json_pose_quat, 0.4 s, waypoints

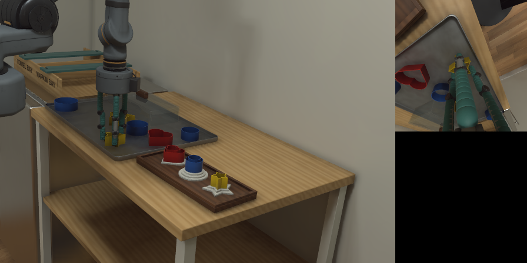R 452 96 879, -1 0 -100, -98 -20 1, 44. Camera -185 -1093 1397, 59 74 -34, 80 -60 8
{"arm": {"position": [0.452, 0.096, 0.879], "rotation": [0.003, 0.775, -0.632, -0.002], "gripper": 0.044}}

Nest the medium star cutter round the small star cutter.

{"arm": {"position": [0.462, 0.049, 0.924], "rotation": [0.003, 0.795, -0.607, -0.001], "gripper": 0.038}}
